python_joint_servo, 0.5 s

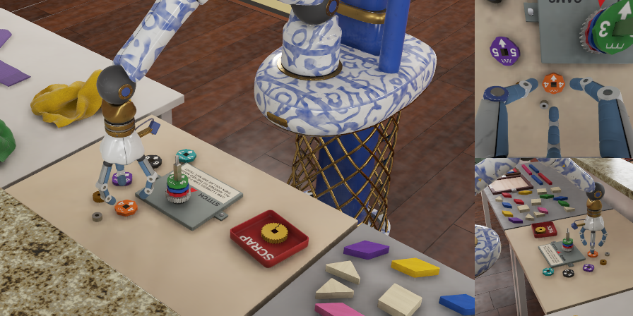R joints 2 54 -6 79 7 47 -71, 614 -56 53, 0 0 -100, 49 87 0, 59, tips 0 -37 146, 33 19 146, -33 19 147. Torso joints 489. Base. Camera 1387 925 980, -62 -54 -56, -66 75 2
arm.servo_j([0.033, 0.944, -0.111, 1.376, 0.126, 0.827, -1.238])
arm.gripper.move(0.059)
arm.move_thumb(0.000, -0.037, 0.146)
arm.move_index(0.033, 0.019, 0.146)
arm.move_middle(-0.033, 0.019, 0.147)
torso.move(0.489)
base.move(0.000, 0.000, 0.000)

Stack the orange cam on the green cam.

arm.servo_j([0.035, 0.977, -0.106, 1.376, 0.127, 0.785, -1.238])
arm.move_index(0.032, 0.019, 0.146)
